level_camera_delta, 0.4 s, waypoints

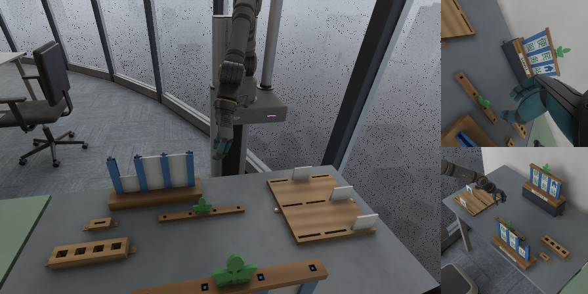R -4 390 542, -35 93 7, 17 14 -98, 31, tips 13 17 104, 18 61 106, 3 61 105. Base. Camera 625, 1 57 82, 100 -2 0

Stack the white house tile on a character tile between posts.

R666532503495499507500t500500500i500500500 B500500500
